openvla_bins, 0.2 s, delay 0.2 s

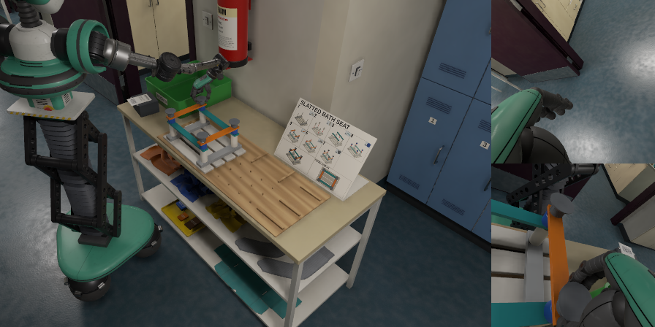R -219 -316 1988, -2 77 64, -98 10 -15, 28, tips 15 25 124, 23 68 124, 6 67 124, -10 40 61, -21 40 55. L -1109 -506 1942, -2 77 64, -14 63 -76, 96, tips 15 12 123, 21 -106 124, 4 -106 125, -13 -107 122, -28 -104 102. Base. Camera 1220, 2 -76 -65

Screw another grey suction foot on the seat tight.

128 128 128 128 187 178 35 128 128 128 128 128 128 128 128 128 128 128 128 128 128 127 128 128 128 128 128 128 255 128 128 128 128 128 128 128 128 128 128 128 128 128 128 128 128 128 128
